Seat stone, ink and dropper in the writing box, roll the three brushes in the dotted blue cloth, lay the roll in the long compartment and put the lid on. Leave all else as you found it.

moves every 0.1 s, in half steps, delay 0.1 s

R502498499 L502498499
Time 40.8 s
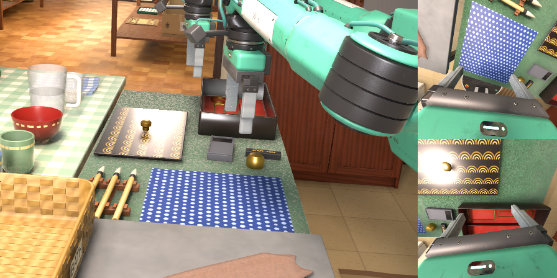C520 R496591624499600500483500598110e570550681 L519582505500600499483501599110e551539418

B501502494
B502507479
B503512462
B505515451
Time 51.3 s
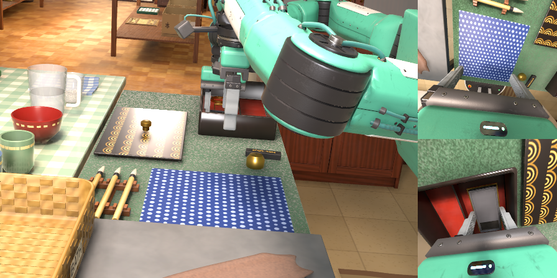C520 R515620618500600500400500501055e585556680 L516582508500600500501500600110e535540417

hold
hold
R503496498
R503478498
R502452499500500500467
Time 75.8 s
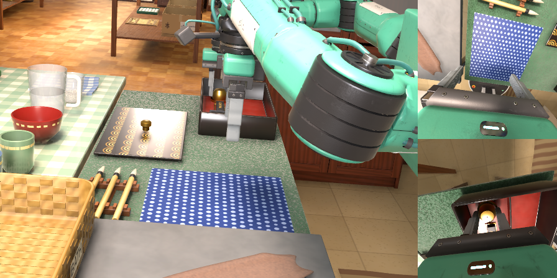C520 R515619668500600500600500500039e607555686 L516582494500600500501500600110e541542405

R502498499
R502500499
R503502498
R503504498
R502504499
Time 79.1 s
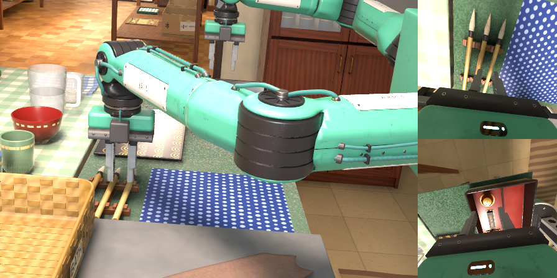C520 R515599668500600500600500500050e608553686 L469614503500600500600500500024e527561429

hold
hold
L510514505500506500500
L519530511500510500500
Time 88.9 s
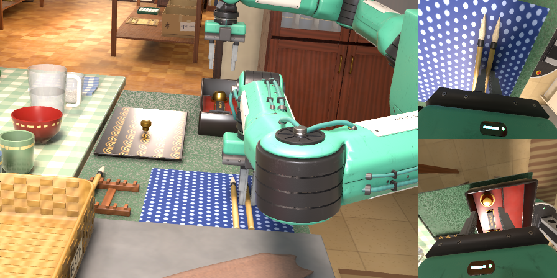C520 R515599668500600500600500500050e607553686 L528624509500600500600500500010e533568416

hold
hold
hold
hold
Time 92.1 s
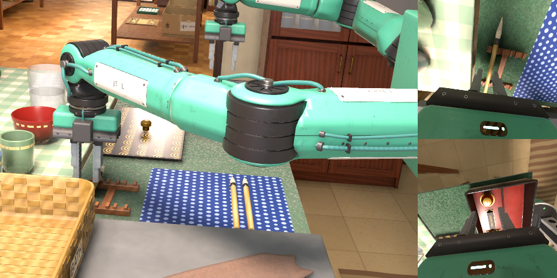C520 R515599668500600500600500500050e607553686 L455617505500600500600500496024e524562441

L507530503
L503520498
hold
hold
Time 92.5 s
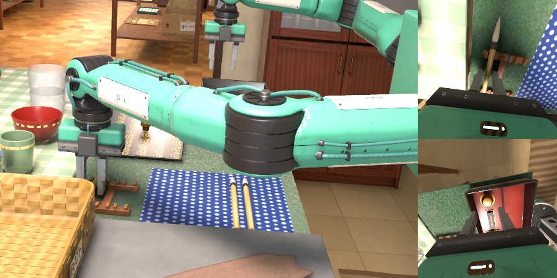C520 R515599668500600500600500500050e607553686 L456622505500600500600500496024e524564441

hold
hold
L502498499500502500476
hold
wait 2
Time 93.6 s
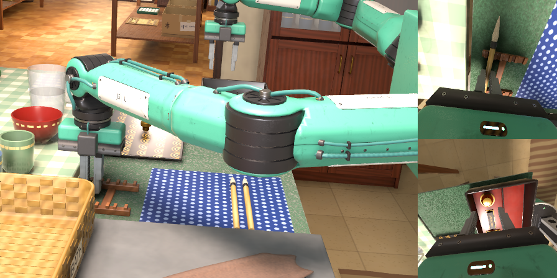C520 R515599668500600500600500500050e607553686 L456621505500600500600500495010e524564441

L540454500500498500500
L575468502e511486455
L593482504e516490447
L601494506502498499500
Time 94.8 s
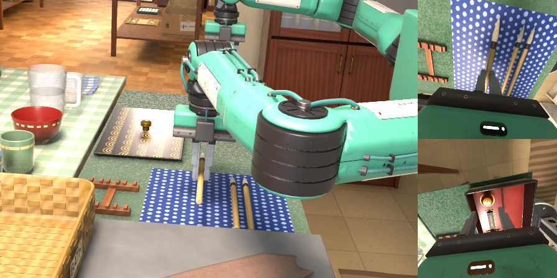C520 R515599668500600500600500500050e607553686 L508612508499600500600501498010e532560417

L601502506
L596510505502498499500
L569534503
L536556501e500530504
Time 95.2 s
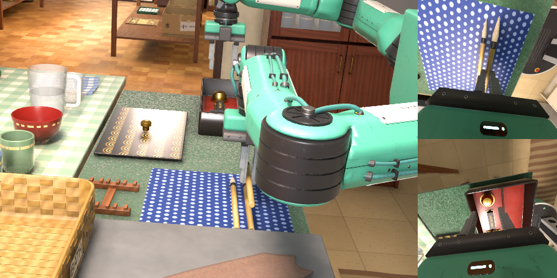C520 R516599668500600500600500500050e607553686 L532614509499600500600501499010e533564415

L514552500e500526504
L504534500e500518504
L503516501500500500500
hold
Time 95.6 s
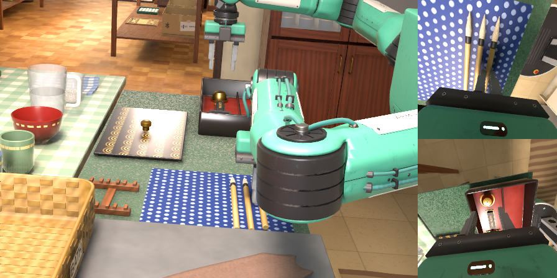C520 R515599668500600500600500500050e607553686 L534624509500600500600500499010e533567415

hold
hold
R508498471500486500476 L501498497500500500510
R514498444500470500500 L501498497500500500507
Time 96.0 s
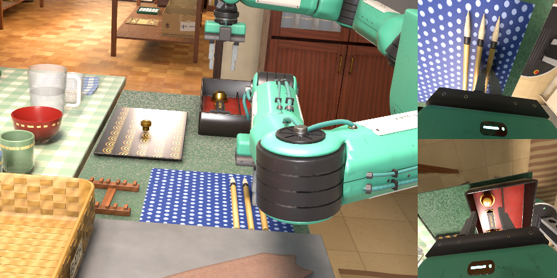C520 R516599668500600500600500501050e607553686 L534624509500600500600500499010e533568416

R519496423500456500500
R524498408500446500500 L502496499
R523500402500442500500 L502490499
R523500402498442501500e477482494 L502482499
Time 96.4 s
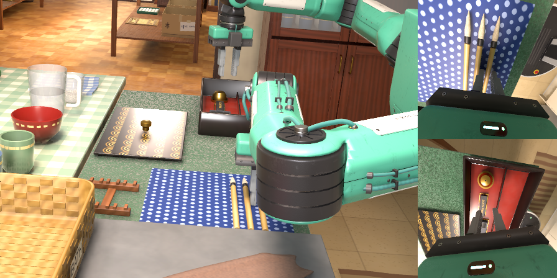C520 R520600650500600500593500536026e606553686 L534624509500600500600500499017e533567416

R524498404498442501500 L502478499
R524496404498442501500 L504478495500500500509
R522500405499442498500 L509488480
R522500405499442498500 L516496461
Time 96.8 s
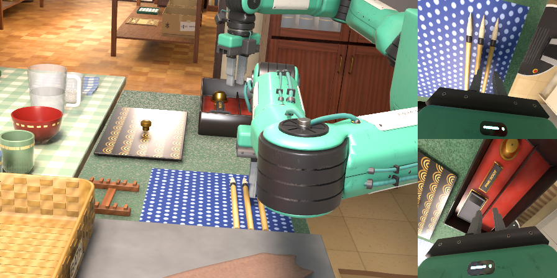C520 R524600629499600500568500573026e601549684 L535620508500600500600500499026e533565415

R523498402500442500500e450468482 L523502440
R526498400498442501500 L531502426
R526498400498444501500 L533502422
R525500398500444500500 L531502426
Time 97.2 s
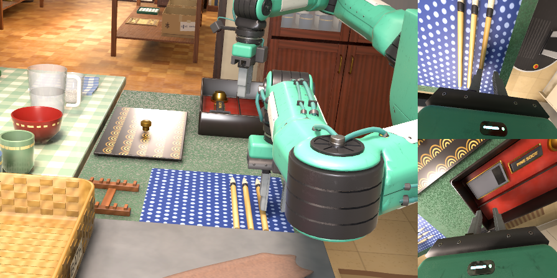C520 R529600607499600500529500596026e590543680 L540620495500600500600500499026e541565403

R522498398499442498500e421464456 L521502441
R523498399497442499500e424462449 L514500460
R522500402498442501500 L509500480
R522500405498444501500
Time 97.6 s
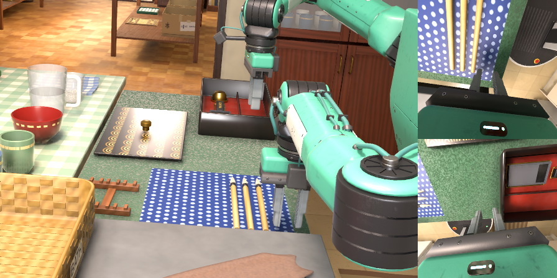C520 R534601585500600500485500599026e574535671 L544621483500600500600500499026e551565391

R522500405500442500500
R523500407499442498500
R523498407497442499500e431480423
R522498405498442501500
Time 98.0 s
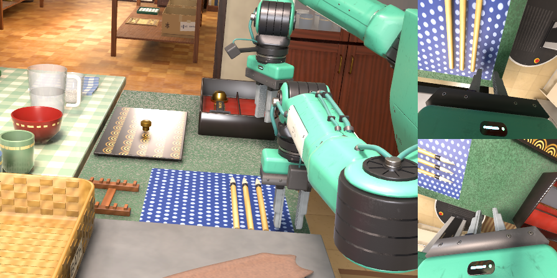C520 R538601564500600500444500583026e556531656 L544621483500600500600500499026e552565390

R524498404498442501500
R523502407498444501500
R521514418498444501500
R518530431499444498500e454518425 L503498501
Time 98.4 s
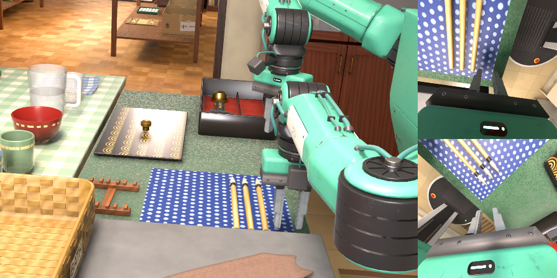C520 R543602541499600500411499546026e538528632 L544621483500600500600500499026e552565390

R512556456499442498500e464534447
R505576482498446501500e473550472
R502570496498456501500e481548489
R503550501498470501500
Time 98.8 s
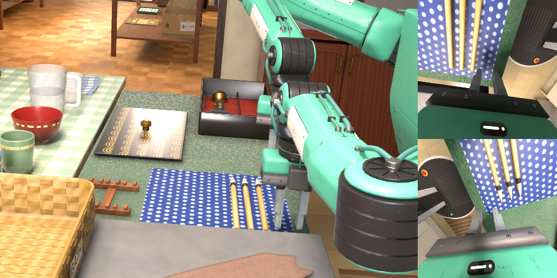C520 R545615535500600500401500511026e533535624 L544621483500600500600500499026e552565390

R501524502498484501500
R501506502
hold
hold
hold
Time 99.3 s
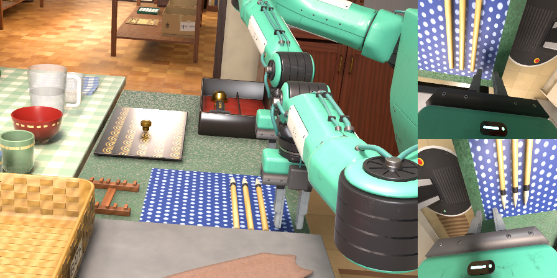C520 R545620535500600500400500500026e531539624 L544621483500600500600500499026e552565390

hold
R502500503
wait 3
R497504502 L501502502
R489512502 L498510504
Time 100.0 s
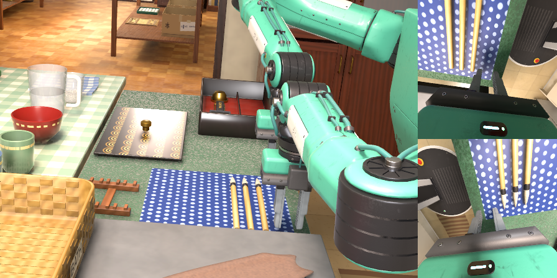C520 R545620535500600500400500500026e531539624 L544621483500600500600500499026e552565390

R489516502 L497514502
R496514500 L498514501
R501510502 L501510502
R501506502 L503506501
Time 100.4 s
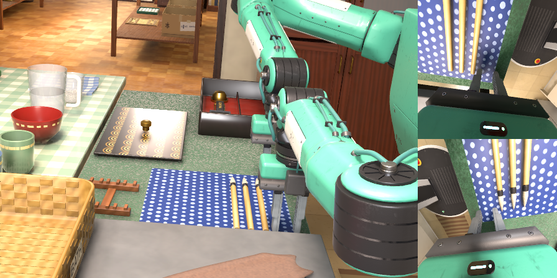C520 R543623536500600500400500500026e531542624 L543624483501600500600499499026e552567391

R501504502 L503504501
R502504499 L501502502
R503504501 L500504500
hold
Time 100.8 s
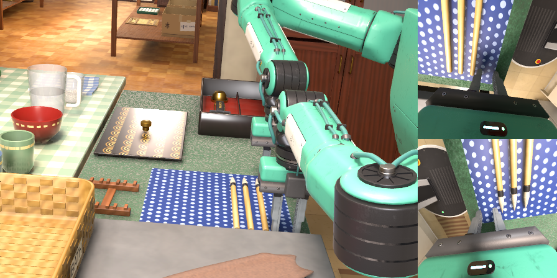C520 R543624536500600500400500500026e531542624 L543624484500600500600500499026e552567391

L503504501500500500500
hold
R503504501502500499493 L502502499500500500493
hold
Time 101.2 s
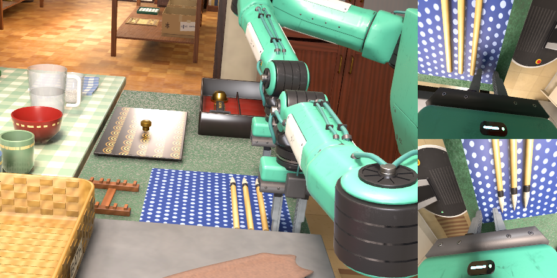C520 R543624536499600500400499500026e531542624 L543625483500600500600500499026e552567391

L501504502
hold
R501504502499500498495 L503502501500500500496
hold
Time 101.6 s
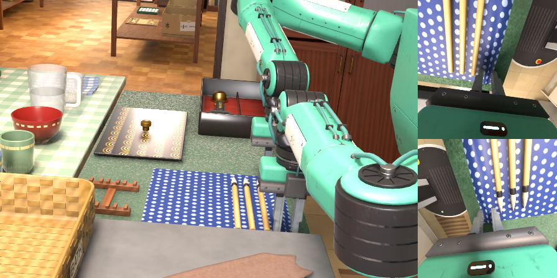C520 R543624535499600500400499500014e531542624 L543624483500600500600500499015e552567391

hold
L500504500
R503504501500500500497 L500504500500500500496
hold
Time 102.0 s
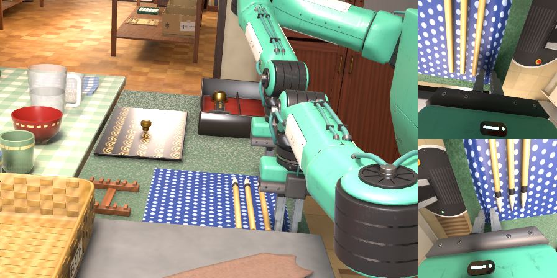C520 R543624535500600500400500500014e531542624 L543625483500600500600500499015e552567391

L503502501
hold
R504502502500500500494 L503504501500500500495
R504504502500500500494 L503504501500500500495
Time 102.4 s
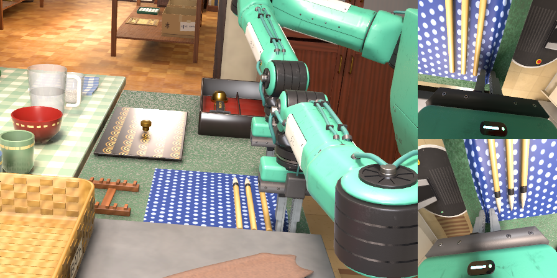C520 R543624535499600500400499500011e531542624 L543624483500600500600500499011e552567391

L503504501500500500495
hold
hold
hold
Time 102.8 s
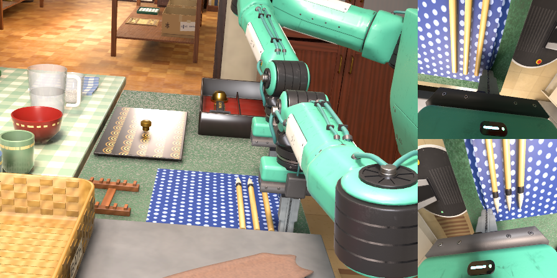C520 R543624536499600500400499500002e531542624 L543625483499600500600501499002e552567391

L503502501
hold
hold
L503504501
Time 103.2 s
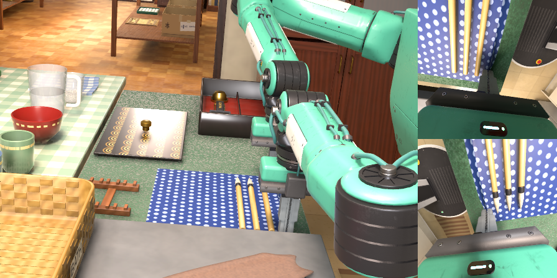C520 R543624536499600500400499500002e531542624 L543624483499600500600501499002e552567391

hold
hold
hold
hold
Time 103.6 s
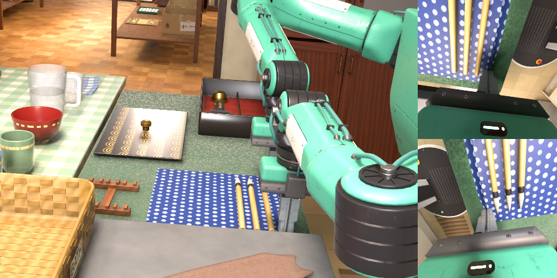C520 R543624536499600500400499500002e531542624 L543625483499600500600501499002e552567391

hold
hold
hold
hold
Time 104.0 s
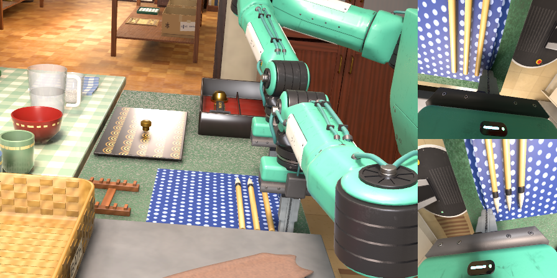C520 R543624536499600500400499500002e531542624 L543625483499600500600501499002e552568391

hold
hold
hold
hold
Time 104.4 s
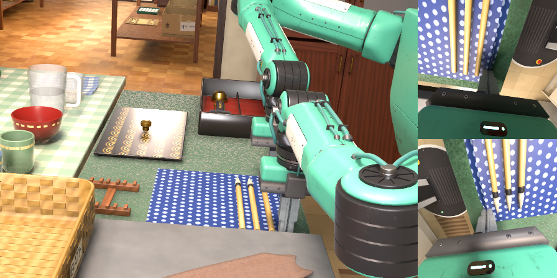C520 R543624536499600500400499500002e531542624 L543625483499600500600501499002e552568391

hold
hold
hold
hold
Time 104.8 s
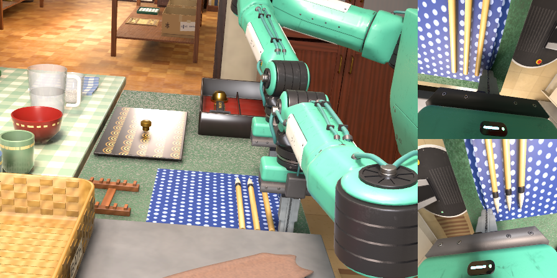C520 R543624536499600500400499500002e531542624 L543625483499600500600501499002e552568391

hold
hold
hold
hold
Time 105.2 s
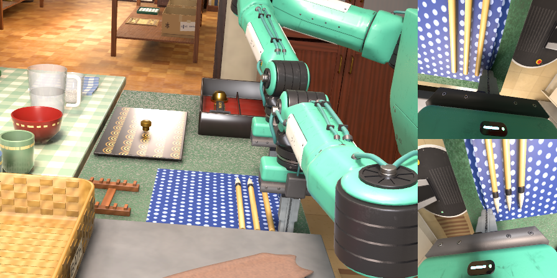C520 R543624536499600500400499500002e531542624 L543625483499600500600501499002e552568391

hold
hold
hold
hold
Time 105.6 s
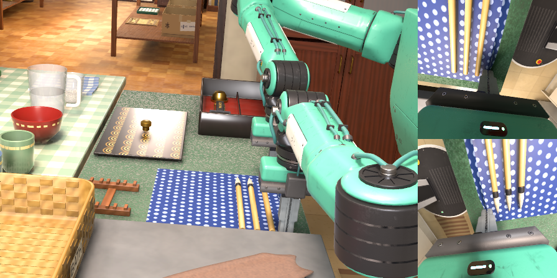C520 R543624536499600500400499500002e531542624 L543625483499600500600501499002e552568391

hold
hold
hold
hold
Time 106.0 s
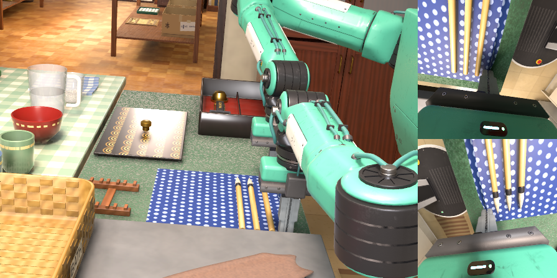C520 R543624536499600500400499500002e531542624 L543625483499600500600501499002e552568391

hold
hold
hold
hold
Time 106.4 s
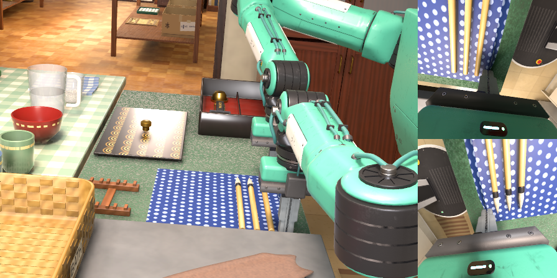C520 R543624536499600500400499500002e531542624 L543625483499600500600501499002e552568391

hold
hold
hold
hold
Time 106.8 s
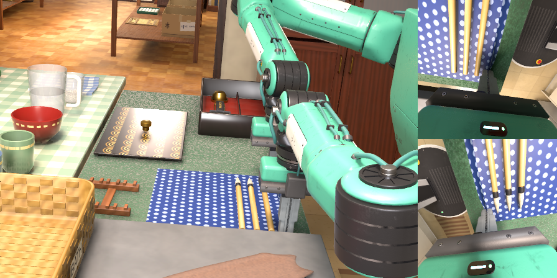C520 R543624536499600500400499500002e531542624 L543625483499600500600501499002e552568391

hold
hold
hold
hold
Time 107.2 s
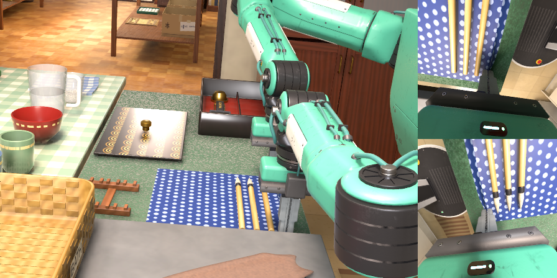C520 R543624536499600500400499500002e531542624 L543625483499600500600501499002e552568391

hold
hold
hold
hold
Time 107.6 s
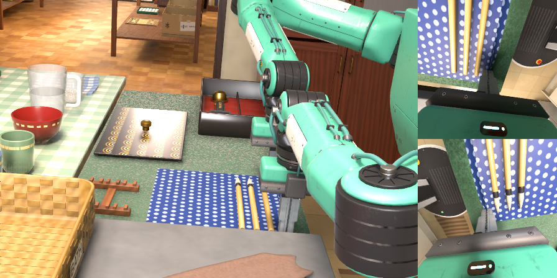C520 R543624536499600500400499500002e531542624 L543625483499600500600501499002e552568391

hold
hold
hold
R498494501 L498494501
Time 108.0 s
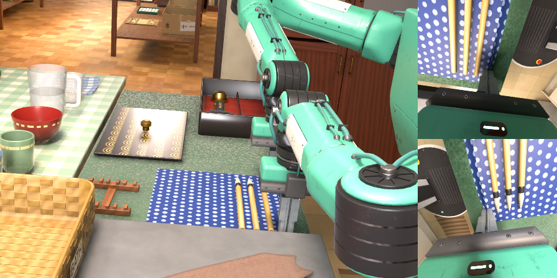C520 R543624536499600500400499500002e531542624 L543625483499600500600501499002e552568391

R496486500501500497500 L496484500501500497500
R491478501500500493500 L490478499500500493500
R484476501500500488500 L484476501500500488500
R475476502500500481500 L475476502500500481500
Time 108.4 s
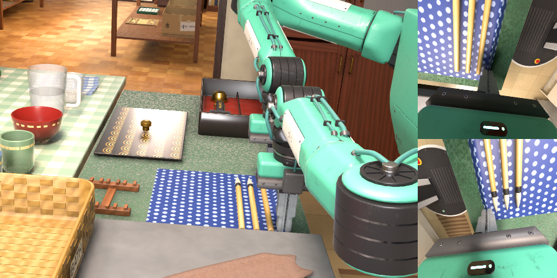C520 R541622536502600500400502500002e531542625 L542622483502600500600498499002e552566391

R468478502501500476500 L468478502501500476500
R460484500500500471500 L460482500500500471500
R455490500499500469500 L455488500499500469500
R453498502498500468500 L452496500499500469500
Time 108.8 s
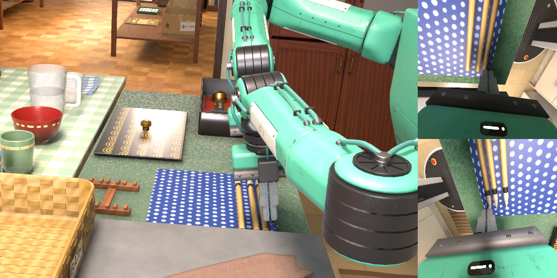C520 R534617536519598500402519500002e531544626 L534617483520598500598480499002e549565393

R455504500499500469500 L452504500499500469500
R460508500500500471500 L460510500500500471500
R467510500500500474526e488526474 L469512501500500474526
R482508502501500483500 L483506499499500484500
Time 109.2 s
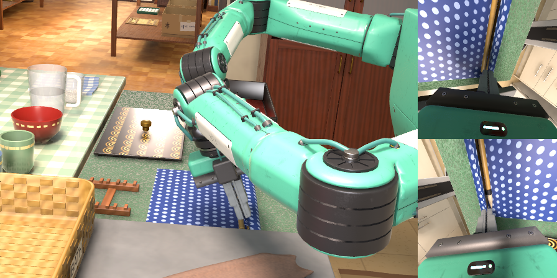C520 R524618536543590500410543500002e529552623 L524618484543590500590457499002e543568400

R496502500 L496502500500500493500
L500498500
R498498501 L498496501
R491492501499500503500 L491492501499500506500
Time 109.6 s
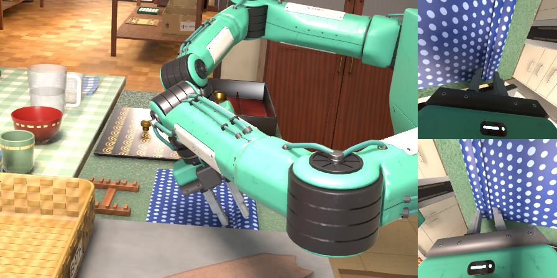C520 R521619535550587500413550500028e528553621 L521619484550586500586450499028e541569403

R487484501501500509500 L487484501499500510500
R484474501500500519500 L484474501500500519500
R484470498500502526540 L484468498500500526500e505468490
R496480491504516521540 L490466492500500526500e511466484
